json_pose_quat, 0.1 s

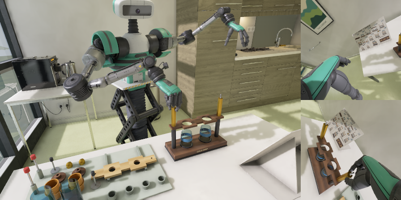R 473 -115 988, 2 0 -100, 97 26 2, 8, tips 18 31 125, 16 63 126, 6 45 70, -10 42 62, -21 41 56. L 410 489 1205, 0 0 -100, -100 1 0, 96, tips 15 12 123, 21 -106 124, 4 -106 125, -13 -107 122, -28 -104 102. Base. Camera 952 -597 1309, -74 55 -38, 62 79 -5
{"right": {"position": [0.473, -0.115, 0.988], "rotation": [0.010, 0.609, 0.793, 0.006], "gripper": 0.008, "thumb": [0.018, 0.031, 0.125], "index": [0.016, 0.063, 0.126], "middle": [0.006, 0.045, 0.070], "ring": [-0.010, 0.042, 0.062], "little": [-0.021, 0.041, 0.056]}, "left": {"position": [0.410, 0.489, 1.205], "rotation": [0.002, 0.704, -0.710, -0.002], "gripper": 0.096, "thumb": [0.015, 0.012, 0.123], "index": [0.021, -0.106, 0.124], "middle": [0.004, -0.106, 0.125], "ring": [-0.013, -0.107, 0.122], "little": [-0.028, -0.104, 0.102]}, "base": [0.000, 0.000, 0.000]}

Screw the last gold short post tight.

{"right": {"position": [0.473, -0.114, 0.988], "gripper": 0.013, "thumb": [0.017, 0.028, 0.125], "index": [0.016, 0.067, 0.126], "middle": [0.006, 0.045, 0.069], "ring": [-0.010, 0.042, 0.061], "little": [-0.022, 0.041, 0.055]}}
